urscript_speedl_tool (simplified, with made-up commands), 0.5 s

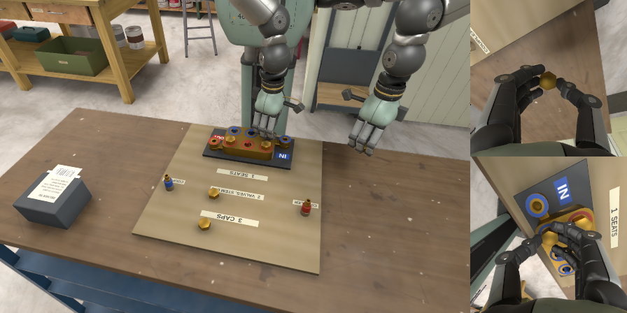R 92 542 647, 0 100 1, -53 1 -85, 22, tips 0 -19 144, 23 12 144, 0 21 147, -23 11 145. L 330 499 532, -4 100 -4, 68 6 73, 23, tips 0 20 145, 23 -15 145, 0 -21 147, -23 -16 145. Base. Camera 618, -1 71 70, 100 2 0

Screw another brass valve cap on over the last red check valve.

right: speedl(in_tool([0.003, 0.002, 0.000, 0.00, 0.01, 2.17]), a=5)
right: rq_move(241)
right: set_thumb([0.000, 0.000, 0.000])
right: set_index([0.000, -0.002, 0.000])
right: set_middle([0.000, -0.003, -0.002])
right: set_ring([0.000, 0.000, 0.000])
left: speedl(in_tool([0.000, 0.000, 0.000, 0.00, 0.00, 0.00]), a=5)
left: rq_move(240)
left: set_thumb([0.000, 0.000, 0.000])
left: set_index([0.000, 0.000, 0.000])
left: set_middle([0.000, 0.000, 0.000])
left: set_ring([0.000, 0.000, 0.000])
set_base([0.000, 0.000, 0.000])
